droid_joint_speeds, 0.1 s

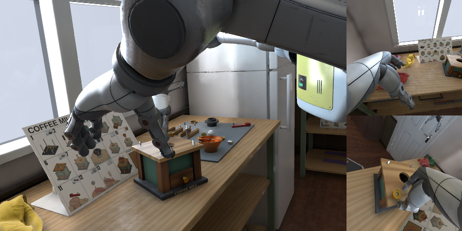R joints 82 75 -108 99 -37 38 98, 551 -242 155, 0 0 -100, 9 100 0, 22, tips 14 24 134, 17 77 136, 7 47 80, -11 43 71. L joints 22 80 0 105 110 -67 12, 582 418 342, -9 -50 -86, -94 33 -10, 104, tips 9 10 133, 25 -112 135, 6 -113 135, -11 -113 131. Torso joints 751. Base. Camera 514 845 473, 0 -97 -23, -100 2 -8

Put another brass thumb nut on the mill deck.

[0.00, 0.00, 0.00, 0.00, 0.00, 0.00, 0.00, 0.71, -0.005, -0.026, 0.001, -0.005, 0.026, 0.000, 0.000, 0.000, 0.000, 0.000, 0.000, 0.000, 0.00, 0.00, 0.00, 0.00, 0.00, 0.00, 0.00, 0.00, 0.000, 0.000, 0.000, 0.000, 0.000, 0.000, 0.000, 0.000, 0.000, 0.000, 0.000, 0.000, 0.000, 0.000, 0.000, 0.00]
